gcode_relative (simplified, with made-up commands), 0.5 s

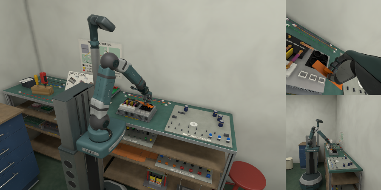R 174 480 151, -4 1 -100, 32 95 0, 7, tips 15 35 124, 24 57 126, 6 57 125. Base. Camera 593 -719 867, -32 83 -45, 93 37 4

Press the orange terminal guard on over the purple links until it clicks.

G91 G1 X-107.6 Y1.3 Z2.6 A0.4 B0.2 C12.2 S0.0
M100 (thumb) 1.6 -0.1 0.0
M100 (middle) 0.4 1.0 0.1
